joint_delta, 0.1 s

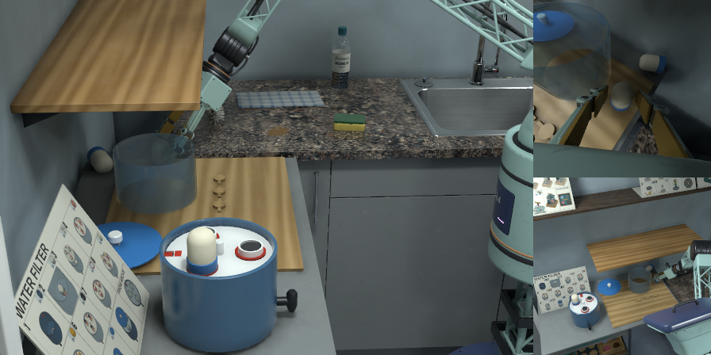R joints 24 55 91 80 33 -124, 1011 -236 52, 58 33 -75, 50 -87 0, 71. Torso joints 216. Camera 837 1749 946, -5 -89 -45, -100 5 0

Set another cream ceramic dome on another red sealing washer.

R501500502511501487467
